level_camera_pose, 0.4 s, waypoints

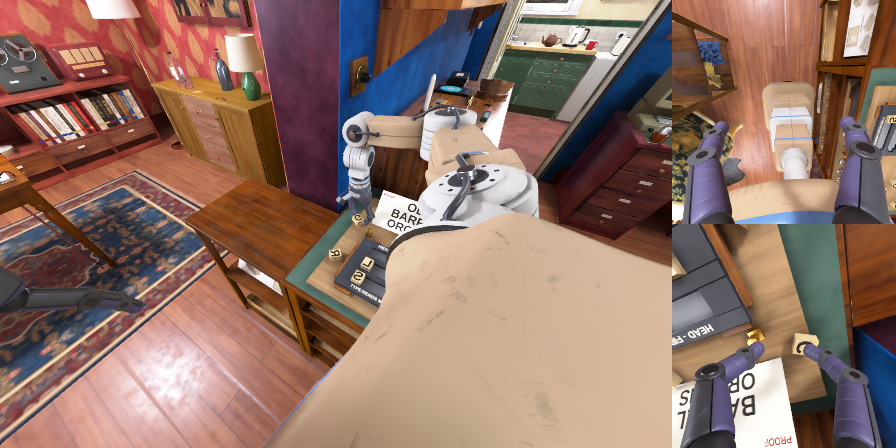R 84 533 563, 9 99 6, -58 1 82, 45, tips 0 -31 146, 0 31 146. L -296 272 63, 0 100 0, 53 0 85, 126, tips 0 75 146, 0 -74 147. Base. Head -58 45. Camera 611, 0 71 70, 100 0 0
R521633391509599506442501582045t500500500i500500500 L426568266500600500553500585126t500500500i500500500 B500500500 E500500

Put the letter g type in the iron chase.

R521637402518598511450500587046i500500501
